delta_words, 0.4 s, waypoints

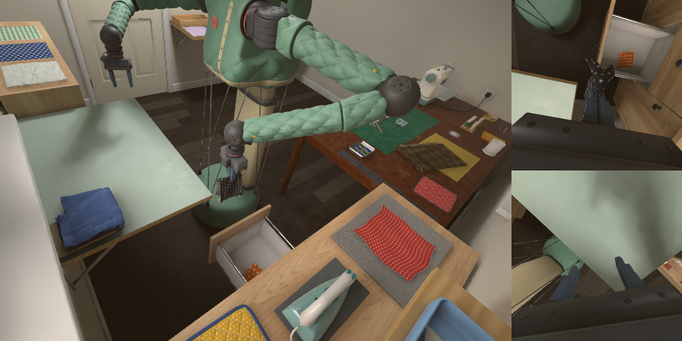R -552 671 1200, 12 98 -15, -99 11 -9, 66. L 24 725 707, 1 100 -2, 63 -2 -78, 3. Base. Camera 1663, 11 69 72, 99 -16 0

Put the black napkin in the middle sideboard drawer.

R right 8 up 9 away 8 tipaway 3 cw 5 tipleft 1 L right 76 down 18 near 14 tipnear 1 tipright 1 close 2
